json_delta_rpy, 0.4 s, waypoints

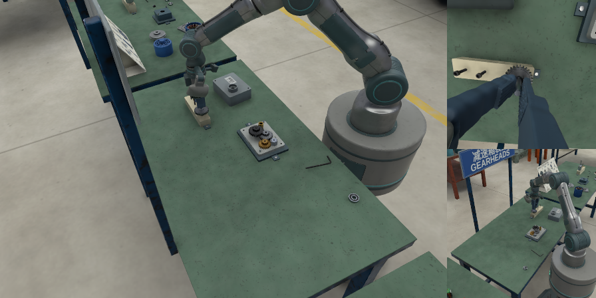R 405 -507 912, 0 0 -100, 50 87 0, 11. Base. Camera 1029 326 1717, -46 -53 -72, -71 70 -6

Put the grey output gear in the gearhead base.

{"arm": {"position": {"x": -26.1, "y": 58.3, "z": 43.3}, "rotation": {"roll": -0.1, "pitch": 0.0, "yaw": -1.2}, "grip": 0.07}, "base": {"forward": 0.2, "left": -0.1, "turn_left": 0.0}}
